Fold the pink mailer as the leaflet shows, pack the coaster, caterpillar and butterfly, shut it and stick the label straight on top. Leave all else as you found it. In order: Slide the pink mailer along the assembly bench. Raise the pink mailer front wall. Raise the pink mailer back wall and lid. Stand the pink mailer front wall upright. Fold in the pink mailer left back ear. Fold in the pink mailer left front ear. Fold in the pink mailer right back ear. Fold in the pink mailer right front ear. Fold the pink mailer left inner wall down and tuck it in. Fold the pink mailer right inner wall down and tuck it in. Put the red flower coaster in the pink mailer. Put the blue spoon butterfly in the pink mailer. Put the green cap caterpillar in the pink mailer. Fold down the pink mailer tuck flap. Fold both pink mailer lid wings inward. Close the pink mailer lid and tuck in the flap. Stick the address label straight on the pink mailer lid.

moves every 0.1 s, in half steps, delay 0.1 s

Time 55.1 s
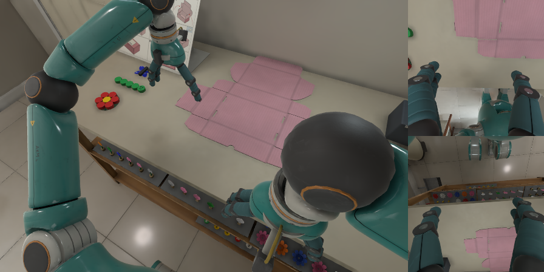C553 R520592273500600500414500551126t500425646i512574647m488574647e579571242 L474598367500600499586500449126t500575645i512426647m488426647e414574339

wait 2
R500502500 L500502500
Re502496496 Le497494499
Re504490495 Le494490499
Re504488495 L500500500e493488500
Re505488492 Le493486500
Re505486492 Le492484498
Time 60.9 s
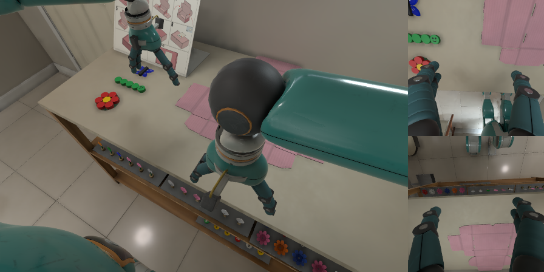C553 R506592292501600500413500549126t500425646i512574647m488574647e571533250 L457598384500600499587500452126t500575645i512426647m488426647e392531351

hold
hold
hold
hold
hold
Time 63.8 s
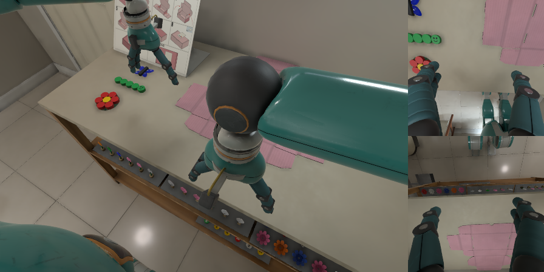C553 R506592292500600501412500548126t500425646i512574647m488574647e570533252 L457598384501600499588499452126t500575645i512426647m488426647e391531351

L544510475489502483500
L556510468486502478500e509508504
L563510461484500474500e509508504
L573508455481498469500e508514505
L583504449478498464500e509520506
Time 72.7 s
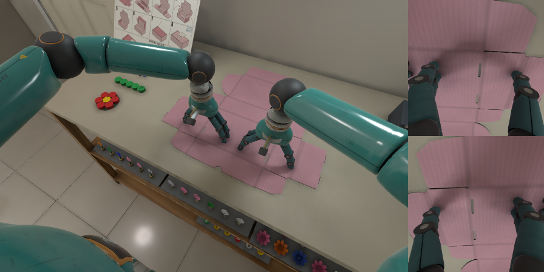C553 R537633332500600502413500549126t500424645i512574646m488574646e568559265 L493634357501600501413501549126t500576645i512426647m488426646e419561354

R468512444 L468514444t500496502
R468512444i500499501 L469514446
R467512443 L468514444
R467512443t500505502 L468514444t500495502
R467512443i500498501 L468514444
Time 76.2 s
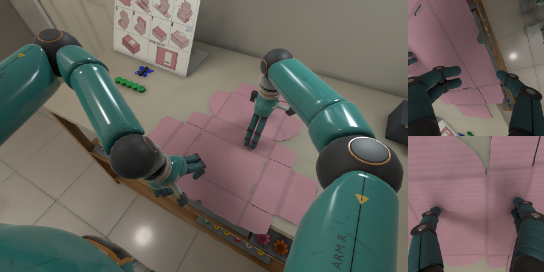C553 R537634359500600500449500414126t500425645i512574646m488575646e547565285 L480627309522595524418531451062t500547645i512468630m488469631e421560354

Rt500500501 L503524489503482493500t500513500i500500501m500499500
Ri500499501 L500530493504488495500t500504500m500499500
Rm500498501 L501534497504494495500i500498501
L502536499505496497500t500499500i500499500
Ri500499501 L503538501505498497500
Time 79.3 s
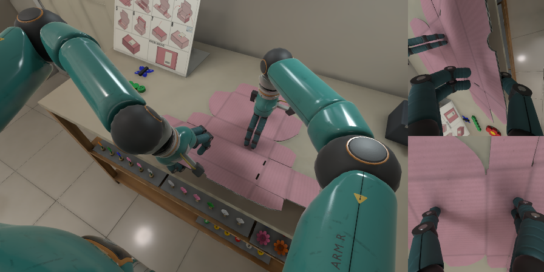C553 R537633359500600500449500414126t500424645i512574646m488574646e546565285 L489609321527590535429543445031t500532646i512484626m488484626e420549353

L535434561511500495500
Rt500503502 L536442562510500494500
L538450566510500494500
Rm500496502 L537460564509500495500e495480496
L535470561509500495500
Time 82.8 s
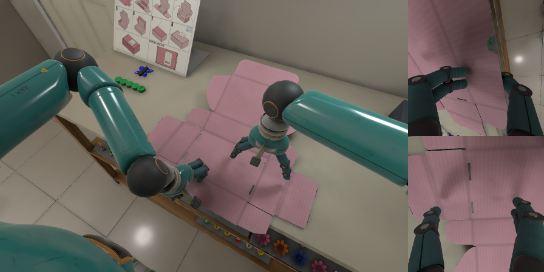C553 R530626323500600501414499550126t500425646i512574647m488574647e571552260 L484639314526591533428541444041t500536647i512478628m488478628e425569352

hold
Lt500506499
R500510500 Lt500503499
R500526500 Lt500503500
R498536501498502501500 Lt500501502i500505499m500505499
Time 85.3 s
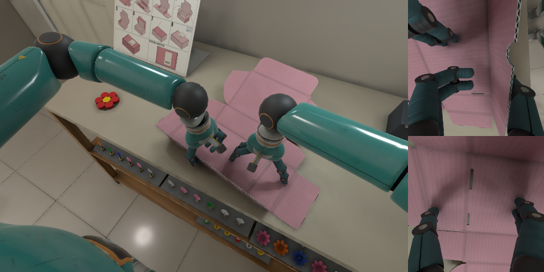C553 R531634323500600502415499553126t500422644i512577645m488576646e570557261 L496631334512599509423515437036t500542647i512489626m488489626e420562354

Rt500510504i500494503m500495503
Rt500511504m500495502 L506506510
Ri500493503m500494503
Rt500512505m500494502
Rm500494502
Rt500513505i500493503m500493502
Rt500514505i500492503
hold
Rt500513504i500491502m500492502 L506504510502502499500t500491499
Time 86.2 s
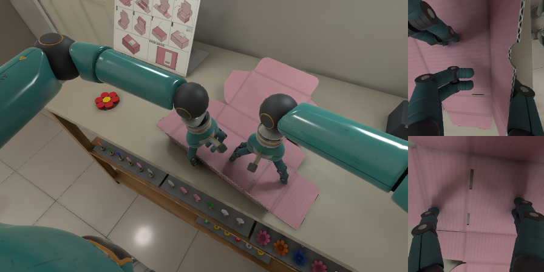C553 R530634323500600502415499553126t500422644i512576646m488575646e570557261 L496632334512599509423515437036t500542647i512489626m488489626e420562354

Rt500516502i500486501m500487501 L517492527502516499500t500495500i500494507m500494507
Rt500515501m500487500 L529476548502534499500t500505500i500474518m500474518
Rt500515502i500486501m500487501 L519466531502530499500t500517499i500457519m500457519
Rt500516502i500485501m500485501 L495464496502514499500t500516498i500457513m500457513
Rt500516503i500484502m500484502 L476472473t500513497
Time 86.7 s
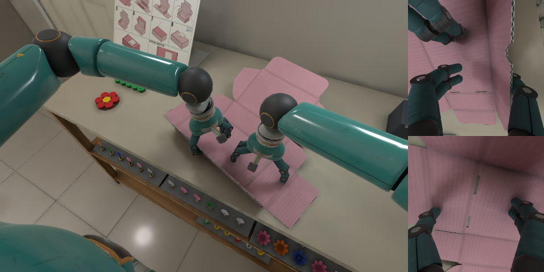C553 R530634324500600502415499552126t500426643i512569645m488568645e571557261 L499627340513599507414515452077t500553647i512460645m488460645e420561354

Rt500516503i500484502m500484502 L469482465t500508497e483480503
Rt500515503i500484502m500484502 L470464471503504501500t500505497
Rt500515503i500484502m500484502 L474436476507510500500t500502499
Rt500515502i500484501m500484501 L481432493517522501500t500499501
R503522493t500515502i500484501m500485501 L490450514530536503500t500497502
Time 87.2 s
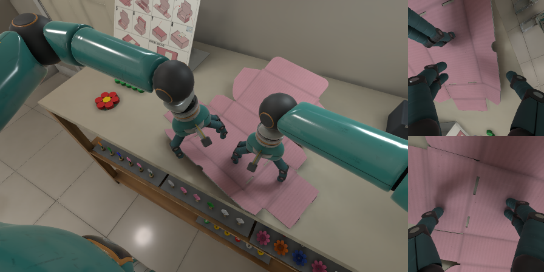C553 R530633324499600502414498551109t500432643i512559645m488558645e570557261 L491613332515598513410519462108t500565644i512440646m488440646e414551355

R509496492498500501500t500515502i500485500m500485500e505486490 L495466526534544502500
R517462489502500503500t500514502i500484497m500485497 L498474527534546502500
R529438494514498510500t500510501i500486490m500486490 L501484528536546501500
R541436494522496517500t500506500i500487485m500487485 L501500528534546502500
R551448495528494523500t500506500i500495493m500495493 L506514529532548502500e480498503
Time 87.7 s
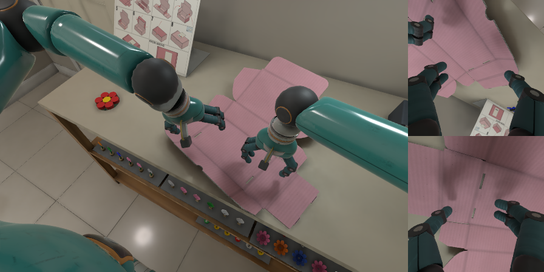C553 R535625322494600508414491550073t500448645i512538640m488538640e574553255 L490607339523591534403523505105t500562646i512440646m488440646e412545354

R556458496530494526500t500509497i500496493m500496493 L511528533530550503500
R558464499533494527500t500511492 L514536534530550503500
R558470502536496527500t500511489i500498497m500498497 L514542531530548503500
R554476504536496527500t500507491 L513546529527544502500
R551484506536494527500t500504493 L511554526523538502500
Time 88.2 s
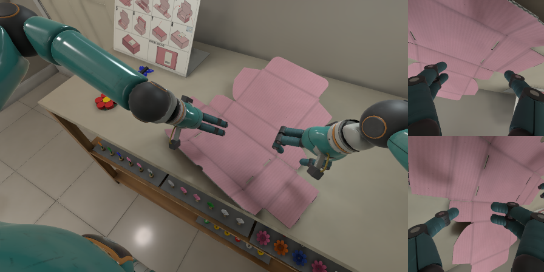C553 R549614322469588536418456537052t500462637i512532631m488532631e581551230 L494615348540580544416512553105t500562646i512440646m488440646e407548355

R545496512536494527500t500503495 L506566517513524502500
R541506517536494527500t500504498i500499500m500499500 L503578508504510500500e508542502
R535514523536494527500t500507500i500494498m500494498 L501566502e510538501
R532518525536494527500t500501500i500501500m500501500 L500542500500500500500
R528520527535494526500t500499498i500501500m500501500 L500526500
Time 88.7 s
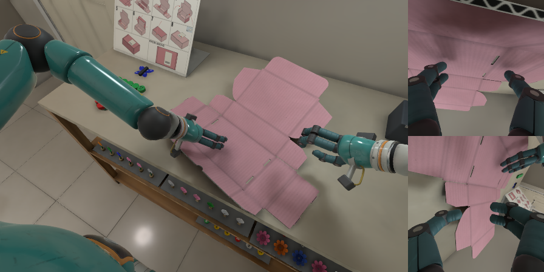C553 R561614328445558560434426511042t500470632i512529630m488529630e583564219 L495633352546577544425507566105t500562646i512440646m488440646e406560356

R526526526535494526500i500503501e491598515 L499526498
R524528527534494524500e482606520 L497524499
R522534524529496520500e476598526
R511536521520498513500e475580527 L496524500
R499542517510498508500e475564525 Lt500498501i500499501
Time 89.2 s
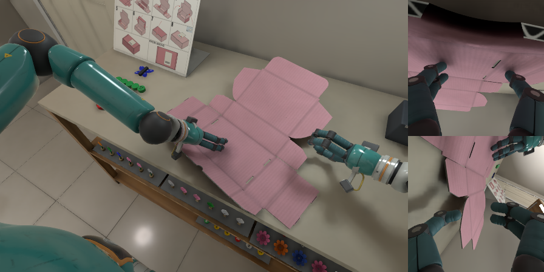C553 R566620334434529569450414488047t500467629i512531630m488531630e579585224 L495633351546576546425506566106t500563645i512440646m488440646e407561356

R477530528e478548525
R458514542501500502500e481538526
R449502550e484526527
R447502551e486514530
R444500551 Li500498500
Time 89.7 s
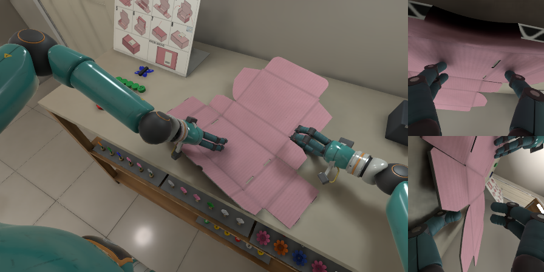C553 R557625343433525569452413485047t500467629i512531631m488531630e573598231 L495633351547576546425506566106t500563645i512440647m488440646e407561356

R446502550 Lt500498500
R464502534
Lt500497500
Lt500498501
hold
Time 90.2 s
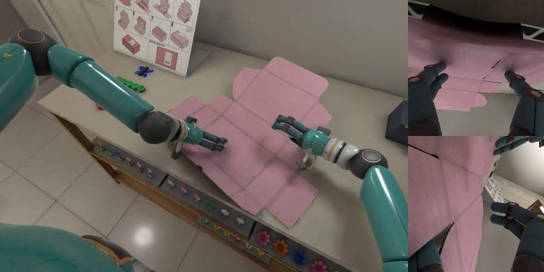C553 R548625351433525569452413485047t500467629i512531631m488531630e570600238 L495633351547576545425506566106t500562645i512439646m488440646e407561356

Li500499501
Lt500497502
R502502503
R505504504t500501500
hold
Li500498500
hold
Lt500497500
R504500502500504500500t500499500
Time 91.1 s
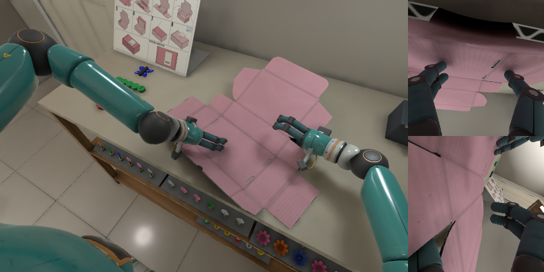C553 R548625351433525570452413485046t500468630i512531631m488531630e570600238 L495633351546576546425506566105t500562646i512439647m488440646e407561356

R513494499502514499500
R516486495504516500500
R507480489512504497500
R493474485519490493500 Li500499499
R483474480523482488500t500501500 Lt500498501
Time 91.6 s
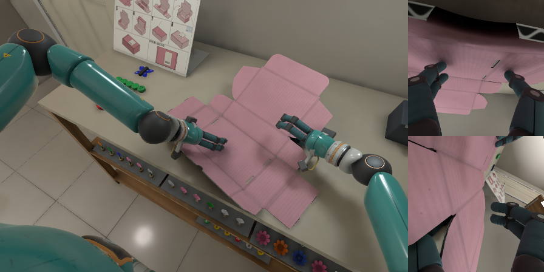C553 R550622350438523575450415485048t500466630i512531631m488531630e572600233 L495633351547576545425506566105t500562645i512439647m488440646e407561356

R478476476526480484500e502504487
R474478474527482479500e505500481
R470480471528484473500e504500476
R468486468528484469500t500502499 Lt500497501i500499501
R465490465527484467500
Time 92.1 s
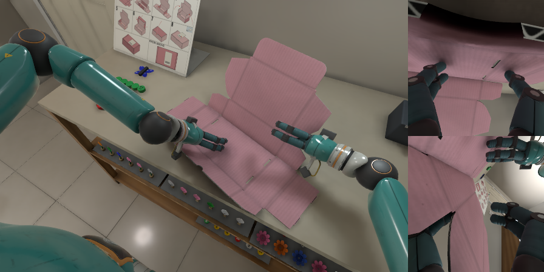C553 R544615343430517570441432457048t500466630i512531631m488531630e572601228 L495633351546576546425506566106t500562645i512439646m488440646e407561356

R464496464527484467500
R464502464527484467500t500503499
R466508464527484467500e501504471
R467514466529482468500e499504472
R470520467529480468500t500504498
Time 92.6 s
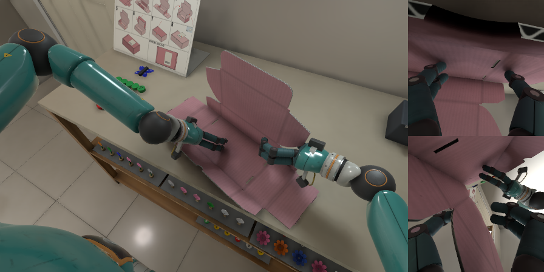C553 R534615332427523564432471433049t500465630i512531631m488531630e573602218 L495633351546576546425506566106t500562645i512439646m488440646e407561356

R474524469527480467500
R478528471524480466500t500504499
R484526477522482470500
R487524482516484473500
R490520487512488478500t500503500
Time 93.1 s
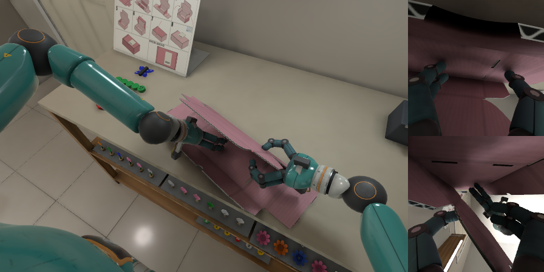C553 R527621324424531558442509419047t500467629i512531631m488531630e571604215 L495633351546576546425506566106t500562645i512439646m488440646e407561356

R492516491509492485500e493512497
R494514494505494490500t500503501e492516498 Li500499501
Re494510499
hold
hold
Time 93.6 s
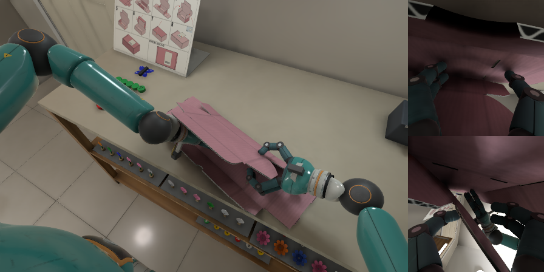C553 R526623322425536556448521417048t500466630i512531631m488531630e570606214 L495633351547576545426506566106t500562645i512440647m488440646e407561356

R503496505490506514500t500503503i500503504m500503504
R509484511482512528500t500500512i500512515m500512515 Li500498500
R518472517474520537500t500485519i500516516m500516516 Lt500496501
R525466525470524542500t500483516i500512511m500512511
R531468530469524541500t500487508
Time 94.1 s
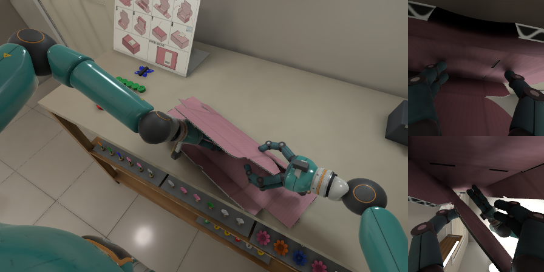C553 R528620324424530558439502421062t500463642i512543643m488542643e570606214 L495633351547576545426506566105t500562646i512439647m488440646e407561356

R534474533468522539500t500496501e509484515 L502524503495500503500
R538478535466522540500t500501498e510482520 L513520525488512512500t500497501
R543484539464520541500t500502496e509484525 L526514545482522520500
R544492541466518540500t500502496e504490530 L522510540480516522500
R547498534470518535500e503490524 L513506520479506520500i500504501
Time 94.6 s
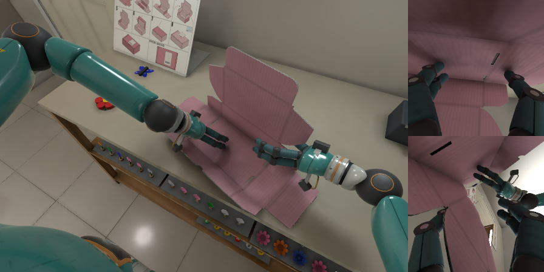C553 R537612332428521566433455441079t500451648i512548647m488548646e572603219 L498633355544582537431505572108t500562646i512434646m488440646e408556356

R553506498474514516500e512474493 L504508507479502523500i500505501
R559514462475510494500t500499500 L503510505480502524500i500505500
R553526449475508487500 L502514503479502523500i500505500
R540536454474508485500 L502520503480502522500t500499500
R516554469474508485500 L501524502484500517500i500505501
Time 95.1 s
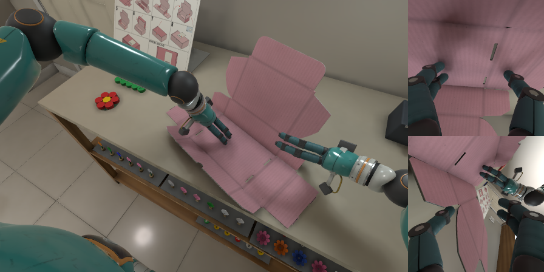C553 R552615329434531568433436463079t500451646i512548647m488548646e576595216 L500633358526594520432503574106t500561646i512437646m488440646e416551354

R496566482477506486500e508480486 L500526500489500509500
R491548494486504492500e505490497 L497526499
L496526500497500502500i500504502
hold
R501502502
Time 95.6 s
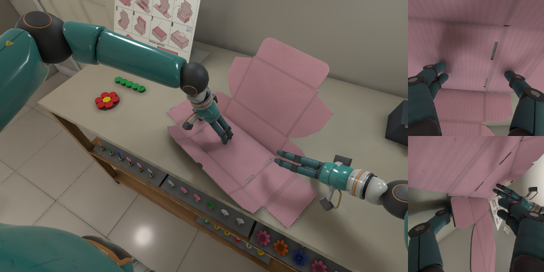C553 R553626324440547565426437477079t500451646i512548647m488548646e578590212 L500634358519597514432502574106t500562645i512439646m488440646e420552354

R503500498t500496500i500504500m500504500
R517492485497500499500t500488500i500513500m500513500 Li500504502
R528482473493504497500t500482500i500517500m500520500
R523476472485510495500t500480500i500522500m500522500
R510474478477516493500
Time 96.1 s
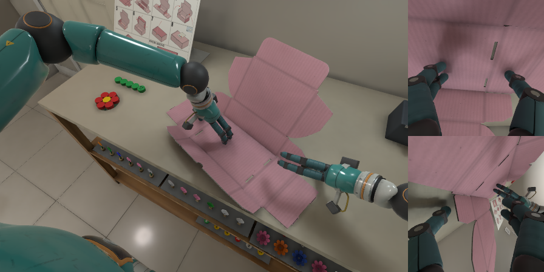C553 R556624321442549565424438479100t500441646i512558647m488558647e579587209 L500634358519597514432503574106t500562645i512439646m488440646e419552354

R496474486470520490500t500493500 Lt500497501
R489476493465524489500t500495500i500503500m500502500
R483478499462526488500
R480480505462526488500t500498500
R472484512462528488500
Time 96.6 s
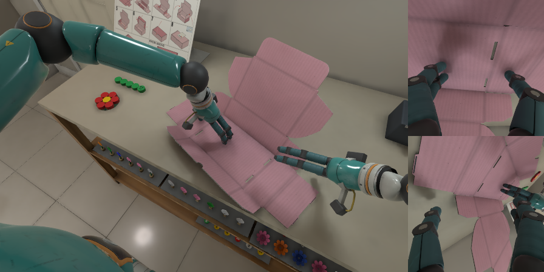C553 R555618317459571557418444511126t500425646i512574647m488574647e582568208 L500634358519597513432503574106t500562645i512439647m488440646e419552354

R466488521462528488500 Lt500497502
R464490525462528488500e498494588
R465492527462528488500
R463498528462528488500
R461508529462528488500
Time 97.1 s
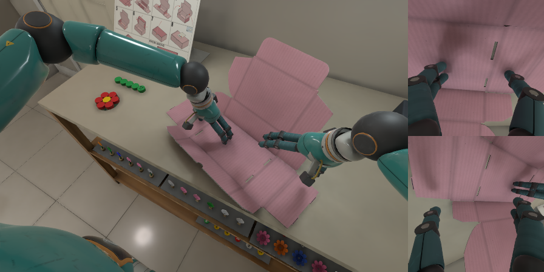C553 R546614321481591536420465548126t500425646i512574647m488574647e582565229 L500633358519597514432503574106t500562646i512439647m488440646e420552354

R464522529464526487500
R467534527467524488500
R473544524470520490500
R478552521477516493500 Lt500497500
R487556513486510497500
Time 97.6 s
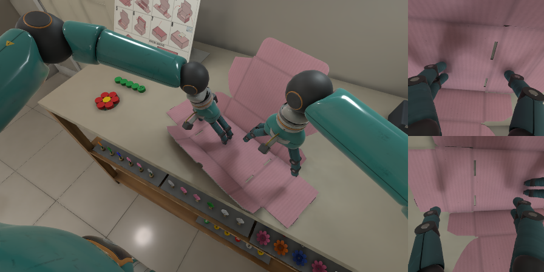C553 R537621327497600507432493573126t500425646i512574647m488574647e573568256 L500633358519597514432502574106t500562646i512439647m488440646e420552354

R494556506494504499500
R499544503
R502530503
R502524503 L496524500
R501522502 L496522500
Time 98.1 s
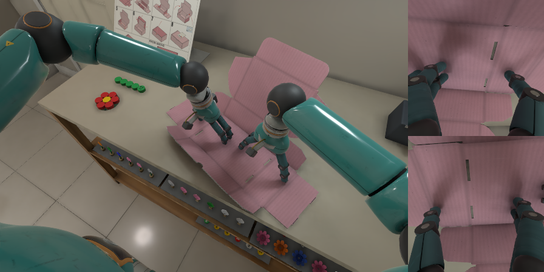C553 R535633328499600501435499576126t500425646i512574647m488574647e569574260 L500634358519597513432503574106t500562645i512439647m488440646e419552354

R500518500t500501500 Li500505501
Rt500502500
Rt500503500m500501500
Rt500503501
R500516500497498499500t500504501 L493520497
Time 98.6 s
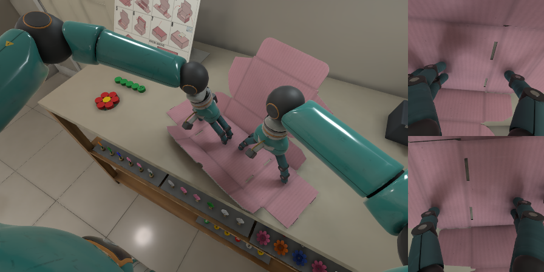C553 R535634328500600502435499576126t500423644i512574647m488574647e569574260 L500634358519597514432503574106t500562645i512439647m488440646e419552354

R492516503497490499500t500504502i500499500 L478520490498490501500
R482516504498482501500 L460520480497482502500
R471516506498476501500t500504502 L447520474497478502500e474490504
R471516506497474499500 L447520474497476502500i500505501
R471518506497474499500t500506503 L448522473497476502500t500498501
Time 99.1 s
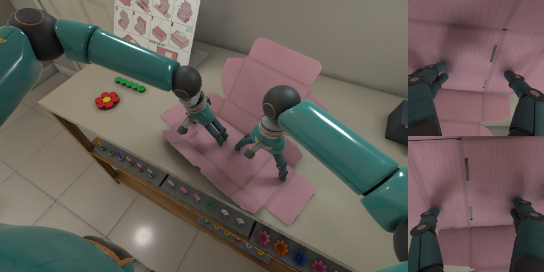C553 R532634329499600502428498569126t500423644i512574647m488573647e568574262 L494634355518597516425503566105t500561645i512439647m488440646e415549354

R469518507497474499500 L448522473497476502500
R466516507497474499500t500507503i500499500 L447522472497476502500
R468516506496474500500 L453522473497478502500
R479518504t500508503 L468522482496486500500
R488516500498490501500t500509504 Lt500498501
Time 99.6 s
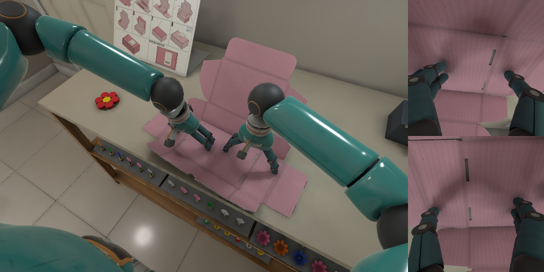C553 R525634331500600501415499553126t500422644i512574646m488575646e565575266 L483634349514597520413502550105t500562646i512439646m488440646e409547355

Li500506501
Rt500510504
Rt500511504 L491516496496496500500t500494500i500508500m500505500
Rt500511504m500499500 L490494495t500488500i500514500m500513500
Rt500512504i500498501 L489468493496496500500
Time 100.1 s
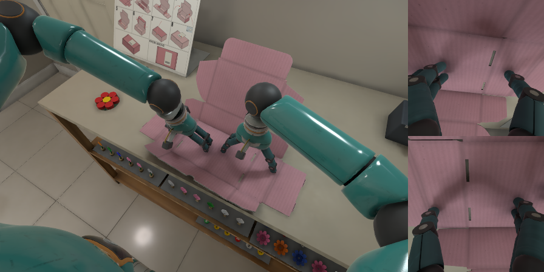C553 R524634331500600501414499551126t500422645i512575646m488575646e565575267 L482634348513597520412502548105t500562646i512439646m488440646e408547355

L496446493496492498500t500491500i500513499m500513499
Ri500498502m500498501 L495446489496488498500t500495500i500513492m500512492e488466496
R494516499498498501500t500512504i500497502 L495456484496482498500t500496500i500513488m500513489e491470494
Rt500512504m500497501e499502503 L494466478495474496500t500495499i500511486m500512486e494476494
Rt500512504 L491476475492466495500t500492494i500504493m500504493
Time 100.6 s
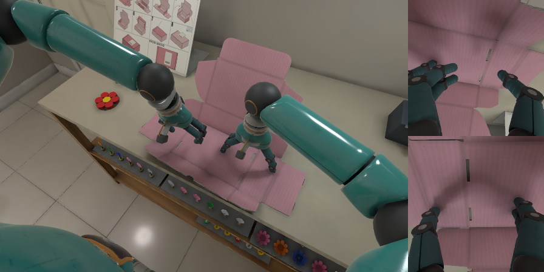C553 R524634331500600501414499551126t500424645i512575646m488576646e565575267 L480622345513598518408505539070t500549646i512462640m488462640e405540354

L492480472491462494500t500491490i500502495m500503494
Rt500512505i500496502m500497502 L493486469491460494500t500490487i500501498
Rm500496502 L492488468491458494500t500495493m500501498
Rt500512505 L492488468490456495500t500497495
Ri500496501 L492488468490456495500t500498497
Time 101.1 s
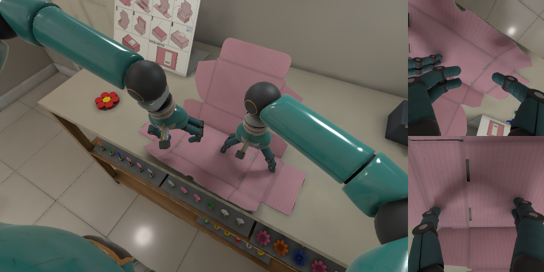C553 R524634332500600501414499550126t500424646i512575647m488575646e565574267 L477616335512598515401512500050t500535633i512468631m488468630e404537353

Rt500512504i500496501 L492490468491458494500t500496499i500502500m500502500e502488496
Rm500496502 L493494469491458494500t500492500i500507498m500507498
Rt500513504 L496506467491458494500t500499499i500499500m500499500
Ri500495502 L498524466490458495500t500501498i500498500m500498500
Rm500495502 L502536473491464494500
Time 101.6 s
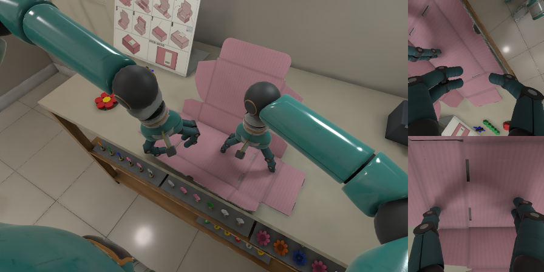C553 R524634332500600501414499551126t500425646i512575646m488575646e565574267 L475615326512599512410516460042t500530631i512471630m488471630e406537353

R497518499 L506544480494472494500
R500522500497502499500 L506550487495480496500
R503524501495506496500 L505552492496488498500e518526503
R506528501494508494500m500494502 L506550501497494499500
R508532502493508493500 L506544506
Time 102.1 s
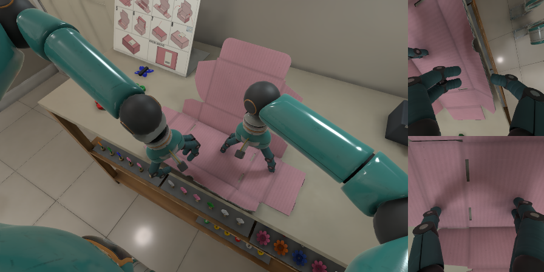C553 R524633332500600500414500552126t500427646i512575646m488575646e564573267 L476626321513599510420517442047t500533630i512468630m488468630e410543354

R508532502494508494500t500509502i500494502m500493502 L501530506500500500500
Rt500508502i500493503
Rt500507502m500492503 L502502503
R507532500496506493500t500506502i500492503m500491503
hold
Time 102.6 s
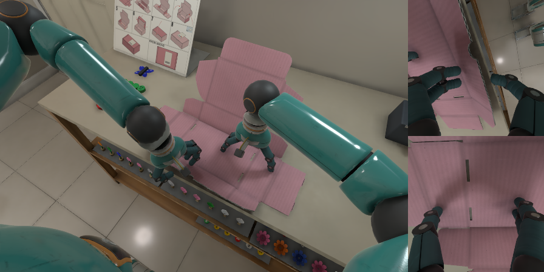C553 R524634332501600500415501553126t500428646i512576646m488576645e564573268 L476632322514599510421517441047t500533630i512468630m488468630e411547355

Rt500505502i500491503m500491503
Rt500505502m500491503
Rt500505502i500491504m500490504 L503502505
Rt500505502 L504504507
Rt500504502i500491504
Rm500490504
hold
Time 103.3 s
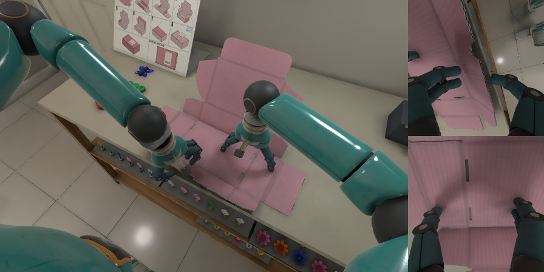C553 R524633332500600500415500553126t500427646i512575646m488575646e564573268 L477632322514599510421517441047t500533630i512468630m488468630e411547355

Rt500503502i500491504
Rt500503501 L507498512
Rm500490504 L516494530498500501500
Ri500491503 L520486540497500502500
Rt500502501 L519480535
Rt500502501 L519476531
